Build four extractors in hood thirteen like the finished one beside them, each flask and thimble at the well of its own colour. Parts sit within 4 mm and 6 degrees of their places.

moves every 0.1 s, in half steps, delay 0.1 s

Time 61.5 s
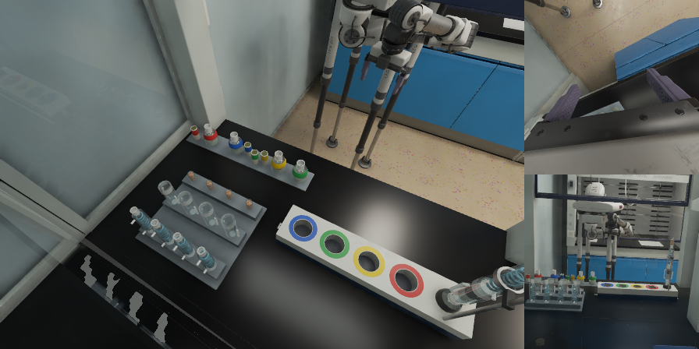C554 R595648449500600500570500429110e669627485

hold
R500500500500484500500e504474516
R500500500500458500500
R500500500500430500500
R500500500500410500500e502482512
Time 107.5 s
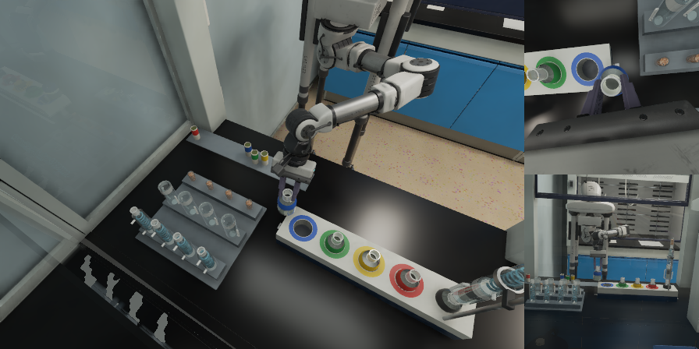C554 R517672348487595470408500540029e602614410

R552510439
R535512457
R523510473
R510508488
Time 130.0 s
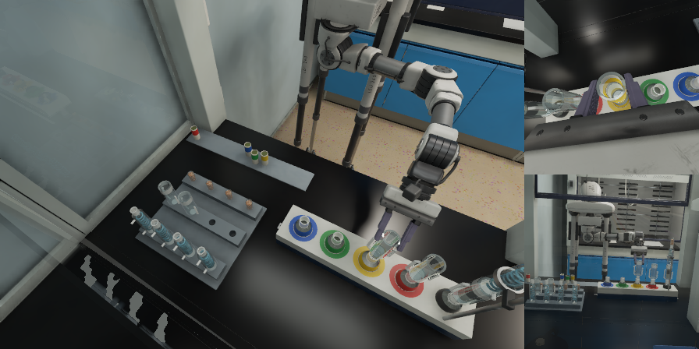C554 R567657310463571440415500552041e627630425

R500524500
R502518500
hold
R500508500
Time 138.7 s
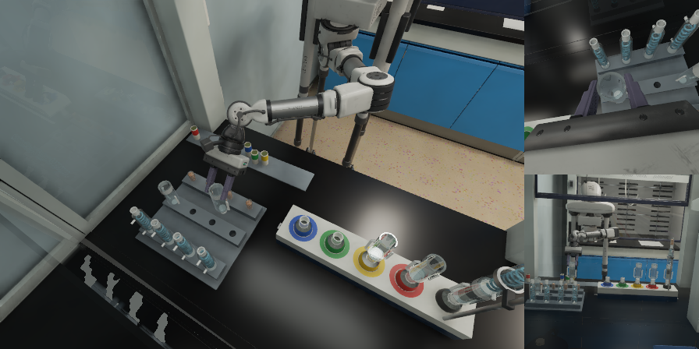C554 R466657347464571440414500551041e578615402

R609480465
R609480465
R609482465
R609482465
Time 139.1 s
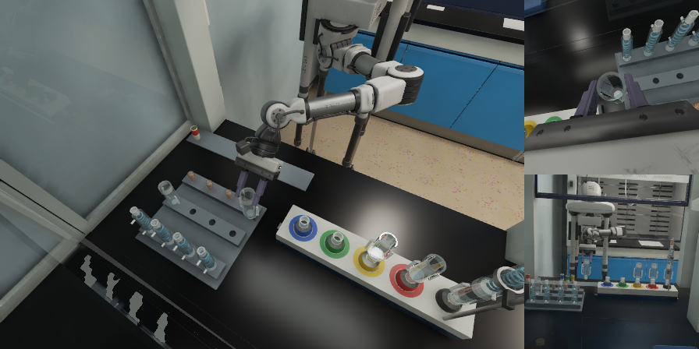C554 R488653340464571440414500551041e596615407

R611486467500502500500
R611486469
R611488469
R611490469
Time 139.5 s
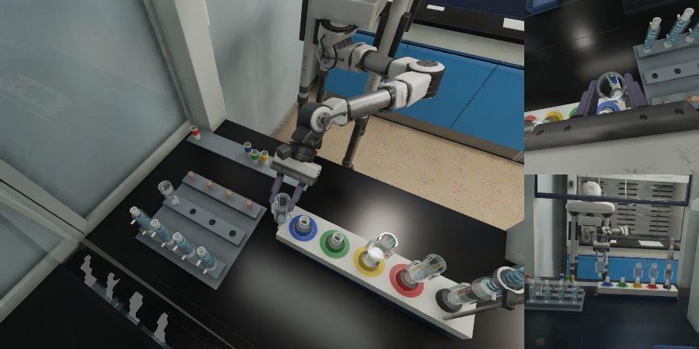C554 R511650333463571440415500552041e611617415

R613492469
R611496469
R601502473
R585508478
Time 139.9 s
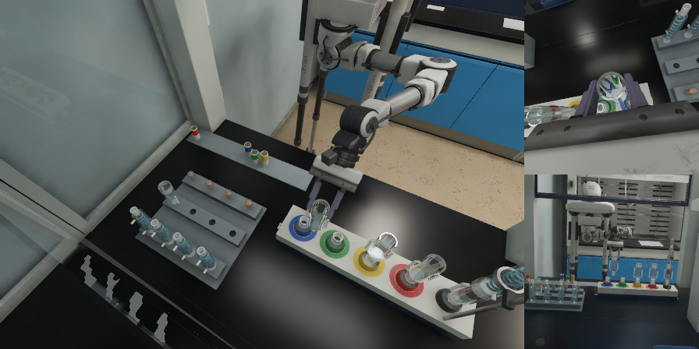C554 R533648327463571440415500552041e622621422

R560512486
R538514491
R518510496
R506504498
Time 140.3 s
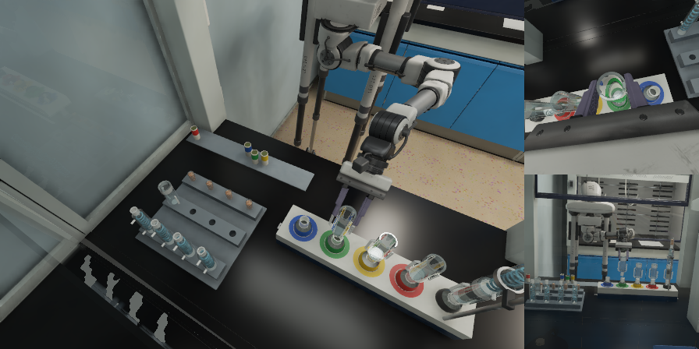C554 R545651324463571440415500552041e626624425

hold
hold
R498508500
R498516500
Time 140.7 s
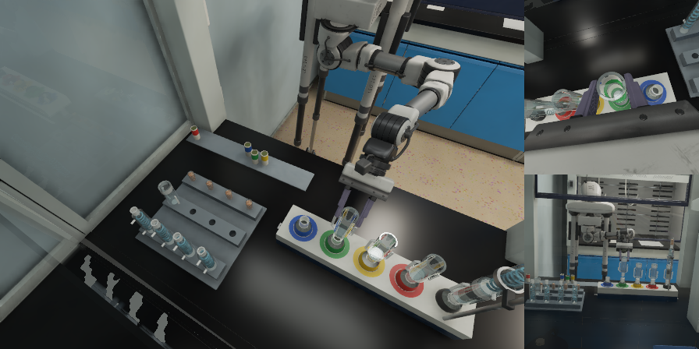C554 R545652324463571440415500552041e626624425

R498524500
R500526500
R500528500
R500526500
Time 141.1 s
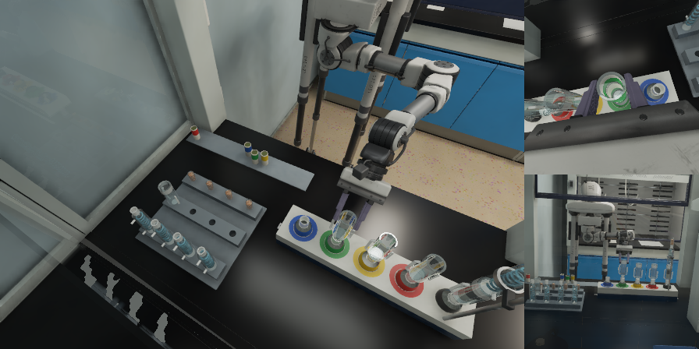C554 R544657324463571440415500552041e626626425

R500522500
R500518502
hold
hold
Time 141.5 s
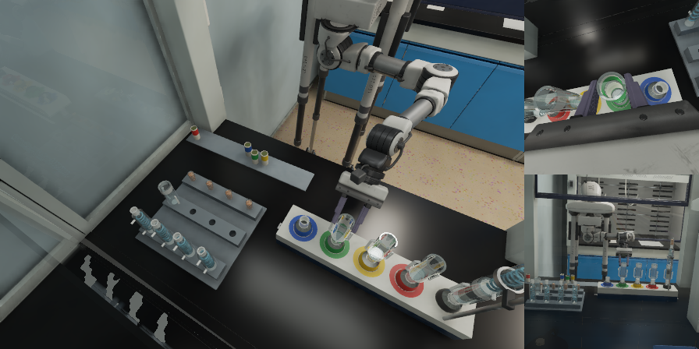C554 R544660324463571440415500552041e627628425

hold
R500506498502500500521
hold
hold
R500502500
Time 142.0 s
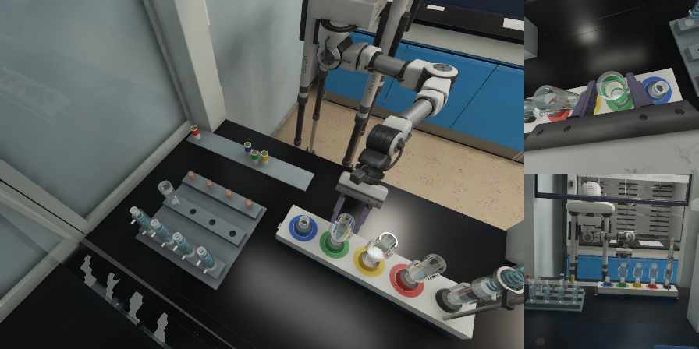C554 R544661324463571440415500552062e627628425

hold
hold
hold
hold
R506492506
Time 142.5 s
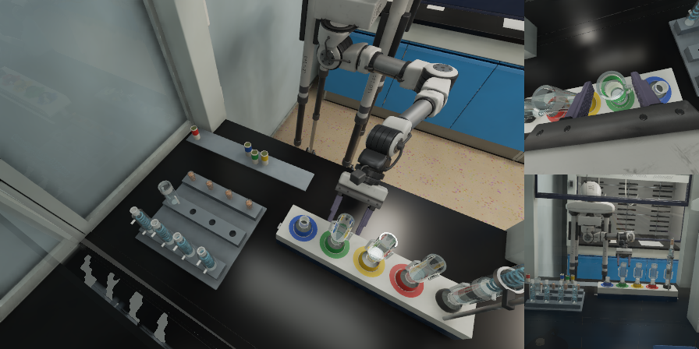C554 R544661324463571440415500552062e627628425

R510482516
R515464530
R513454542
R489454554
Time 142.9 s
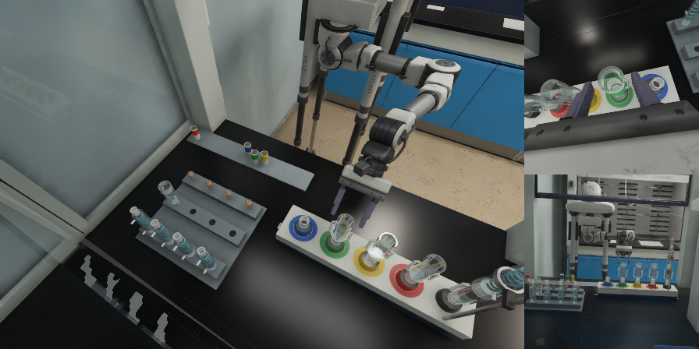C554 R547654330463571440415500552062e630625429

R458464559
R428478558
R411488554
R401498551
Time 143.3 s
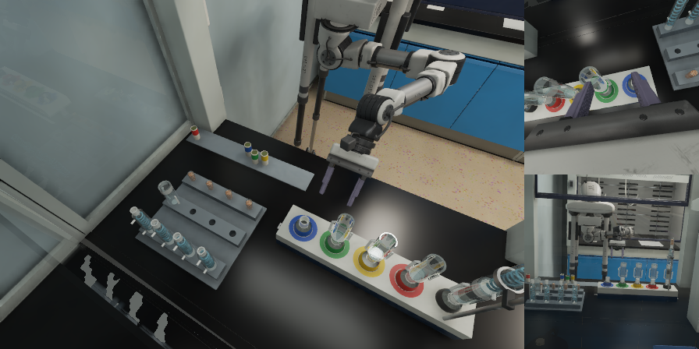C554 R535649341463571440415500552062e628619429

R397504547
R397510543
R397512541e439474456
R397514539
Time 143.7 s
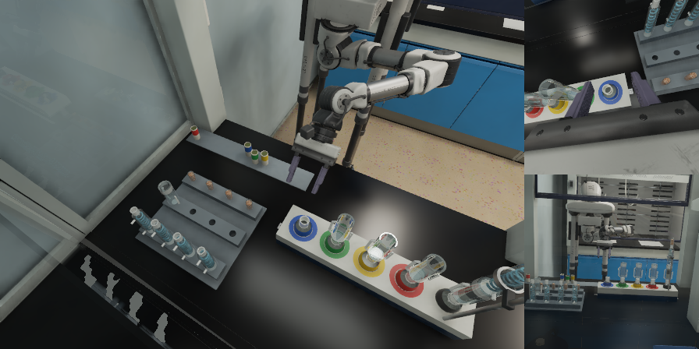C554 R514650350463571440415500552062e618614421

R395516539500500500500
R395518537
R397520537
R397520535
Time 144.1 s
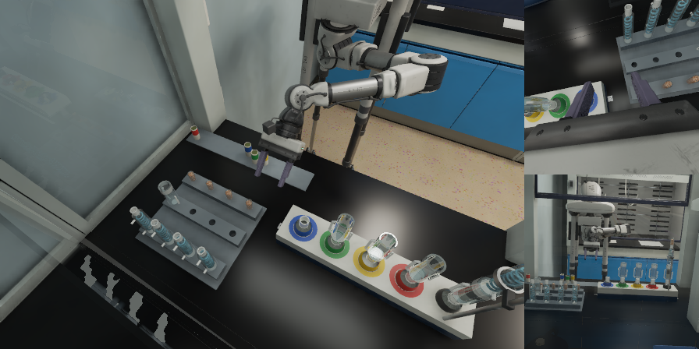C554 R493654358464571440414500552062e602612411

R397520535
R395522535500498500500
R397524533
R395524533
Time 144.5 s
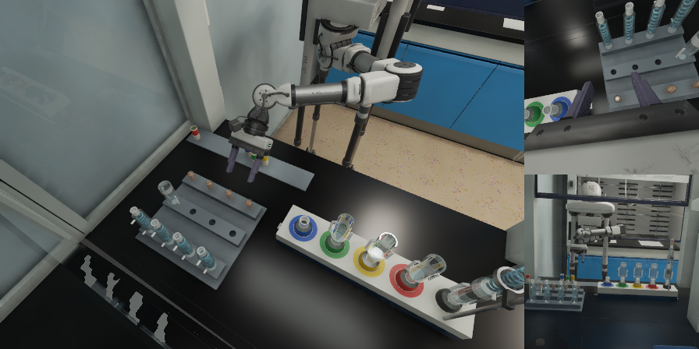C554 R469659366465572440414500551062e582612404

R397526531
R397526533
R397528531
R395528531
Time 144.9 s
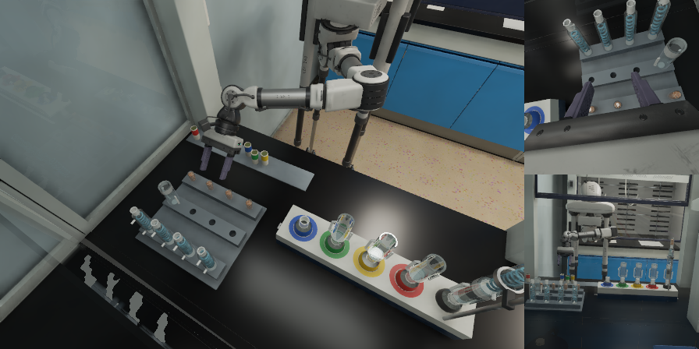C554 R450664372465572440414500551062e561615401

R397530529e394512507
R397530529e394514513
R397530525
R405532521
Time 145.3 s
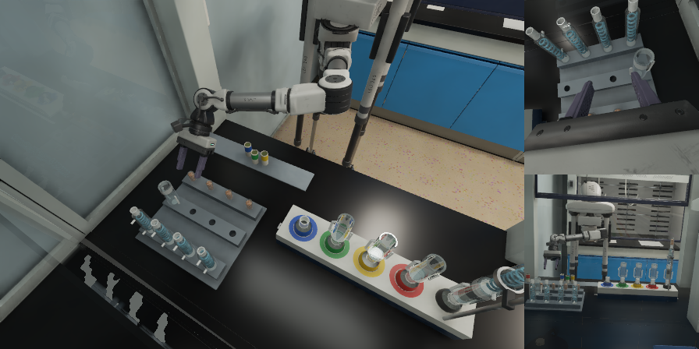C554 R429670378465572440414501551062e539619403

R418532516
R440526508
R462518501
R484508498
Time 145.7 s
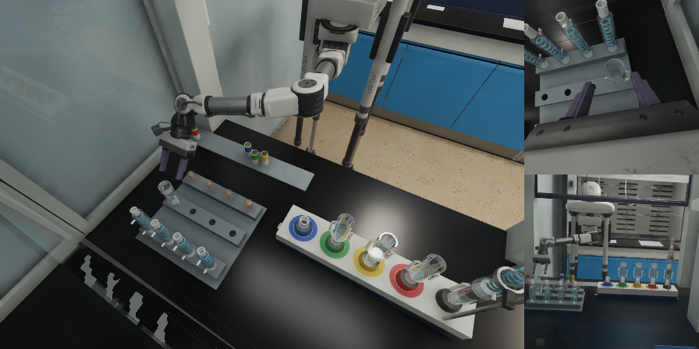C554 R416676380465572440414501551062e526624407

hold
hold
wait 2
R498506494
R494514488
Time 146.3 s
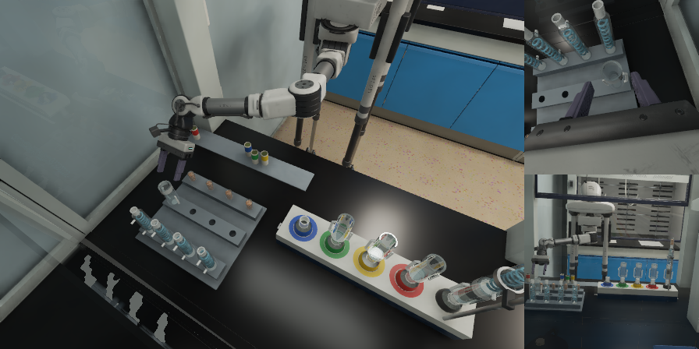C554 R415677380465571440414501551062e525624407

R489524480
R483530474
R483532472
R485530476
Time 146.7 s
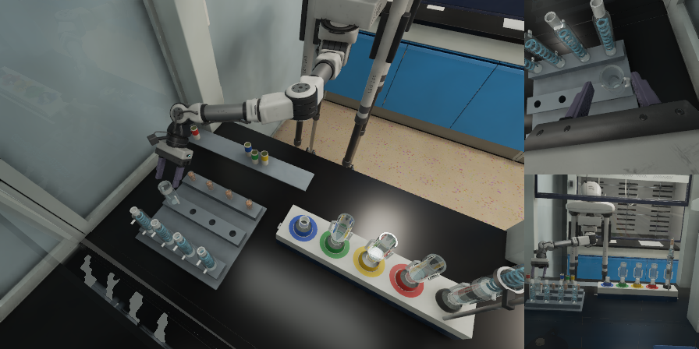C554 R412682375465572440414501551062e523628408

R489524480
R490516486
R496508492
hold
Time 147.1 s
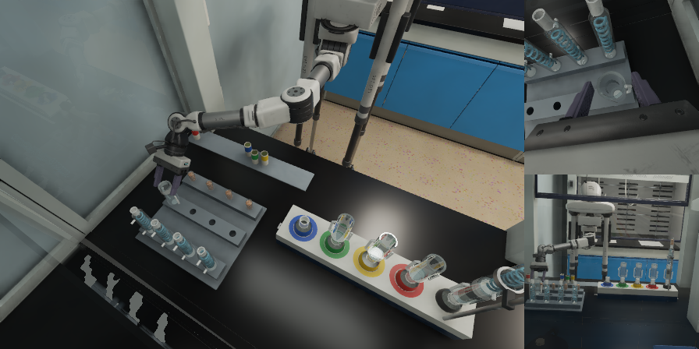C554 R410686372465572440414501551062e521631409

hold
R500500500498500500475
hold
R500500500500500500500
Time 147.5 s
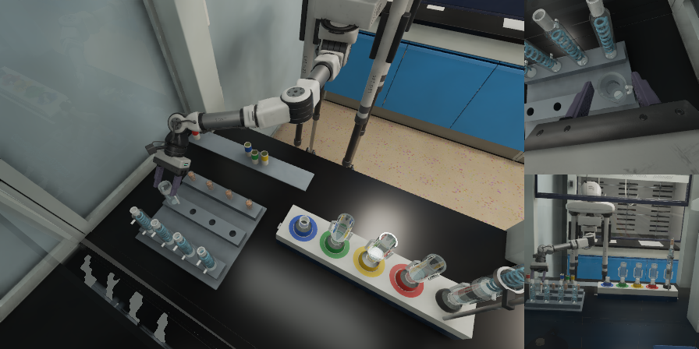C554 R410686372465571439414501551054e521631409

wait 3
R500500500500500500494
hold
hold
R500488500
R500472500
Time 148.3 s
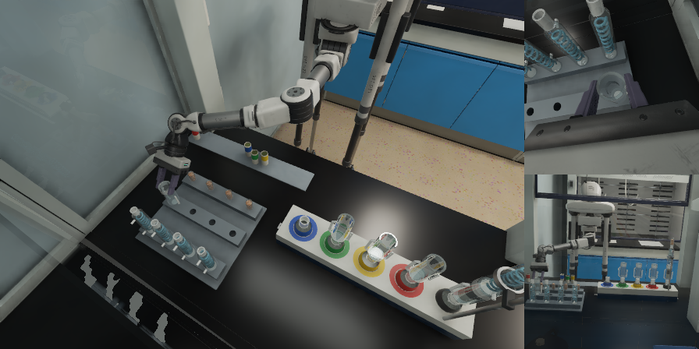C554 R410686371465571439414501551041e521631409

R500450500
R504436500
R516432496
R536436489
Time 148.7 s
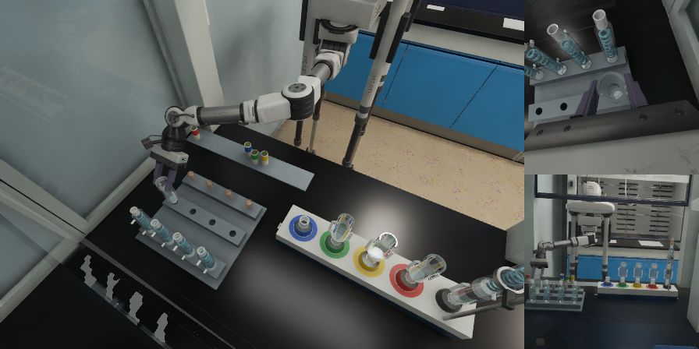C554 R411674371465571439414501551041e522625408

R565448480
R589458472
R603468469
R605474469
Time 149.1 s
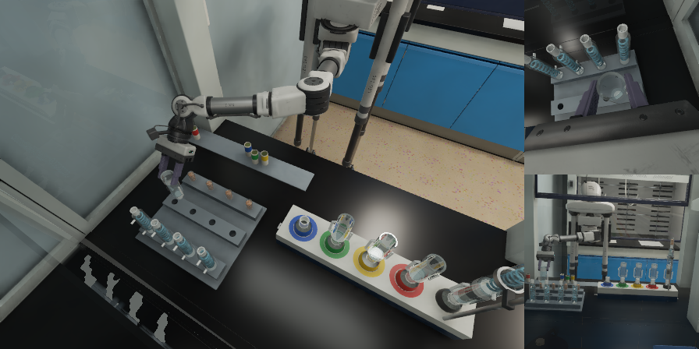C554 R425666367465571439414501551041e539619403

R607478469e606476485
R607480469e606478491
R607480467e606482497
R607480467e604488503
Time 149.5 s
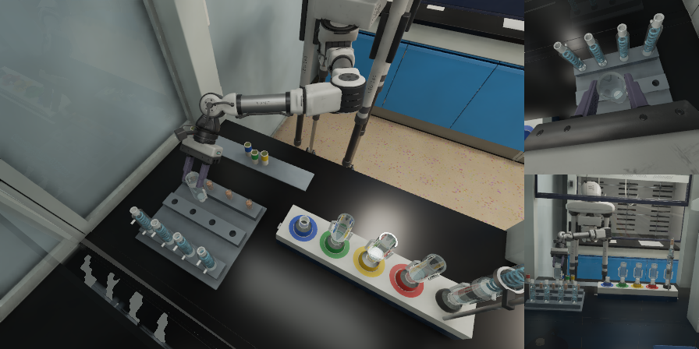C554 R449660360464571439414501551041e561615401

R607482467e604490509
R607482469e604490515
R605482467
R605482469500502500500
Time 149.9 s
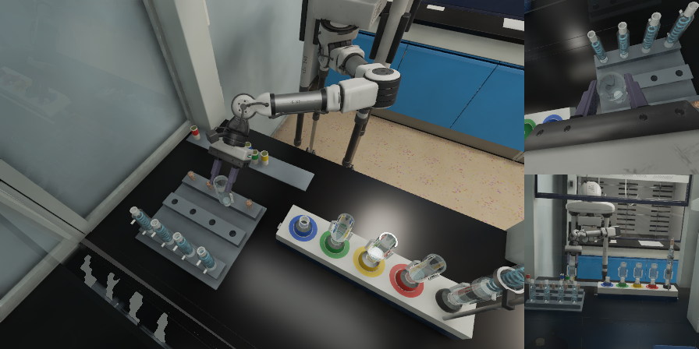C554 R471656353464571440414500551041e581613403

R607482467
R607480467
R607482467
R605482469
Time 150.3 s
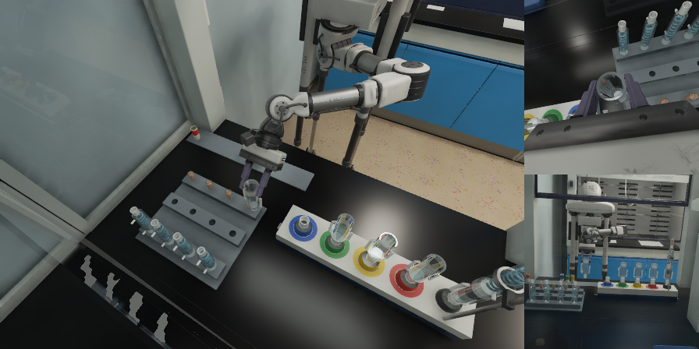C554 R490653347463571440415500552041e600613410

R607484469
R605486469
R595492473e559502540
R579496476e547504533
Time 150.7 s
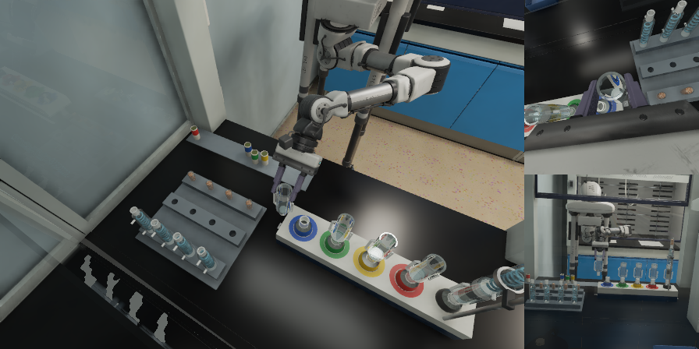C554 R512650341463571440415500552041e615615418

R554502483
R534508489
R516508494
R506504498
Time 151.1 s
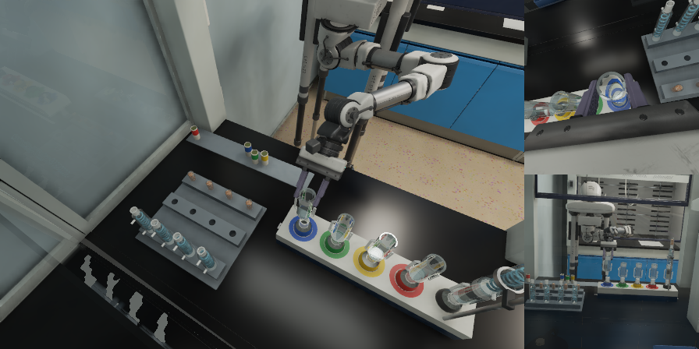C554 R522651338463571440415500552041e620616421

hold
hold
R500508500
R500518498
R500524498
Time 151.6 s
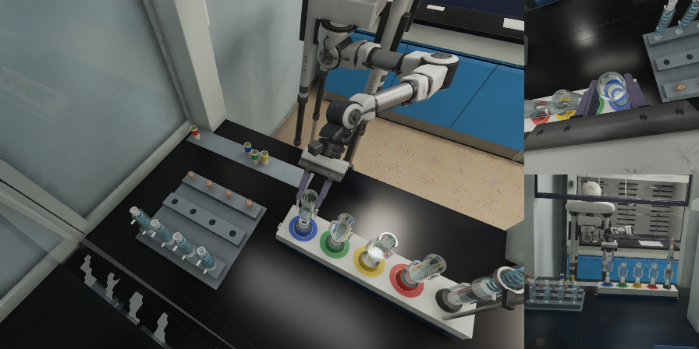C554 R522652337463571440415500552041e620617421

R500526500
R500528502
R500528502
R500524500
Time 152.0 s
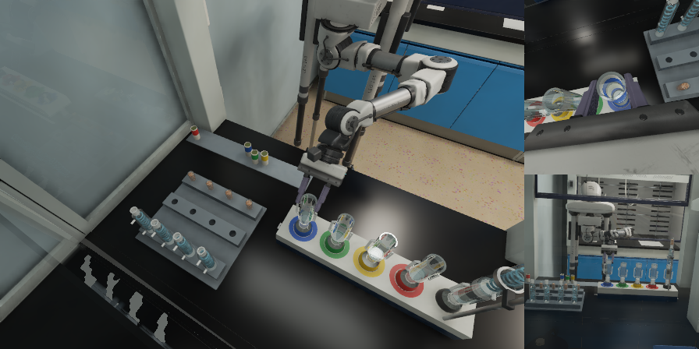C554 R522658337463571440415500552041e620620421

R500518500
R500510500
R500508500502500500500
hold
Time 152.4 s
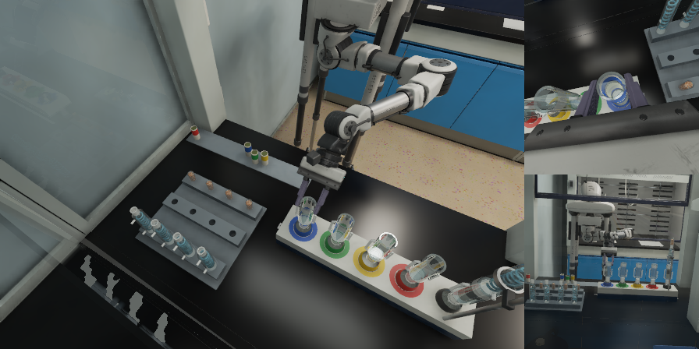C554 R522660337463571439415500552041e620621421

hold
R500508500502500500521
hold
hold
hold
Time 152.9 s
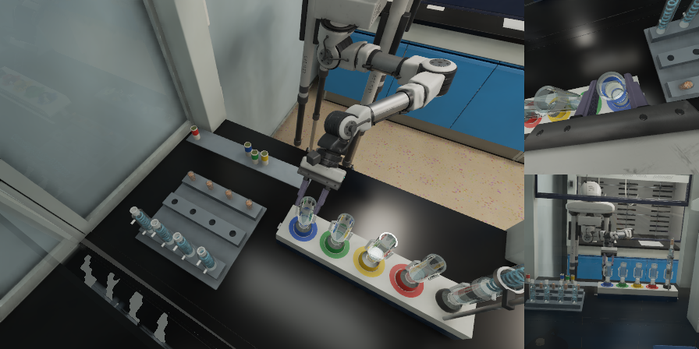C554 R522661337463571440415500552053e620621421

hold
hold
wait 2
R504492508
R510480518
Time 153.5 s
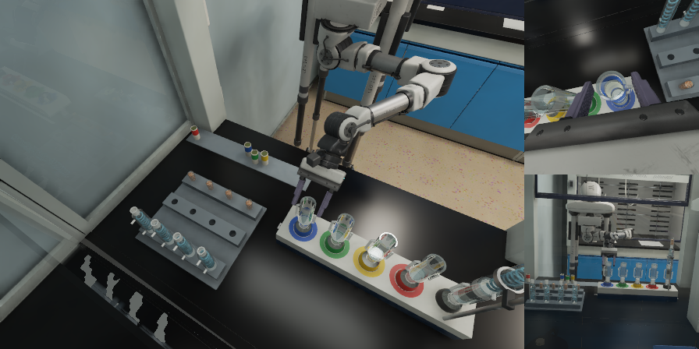C554 R522661338463571440415500552062e621621421

R517464534
R515456548500502500500
R494466570500512500500
R468484585498522502482
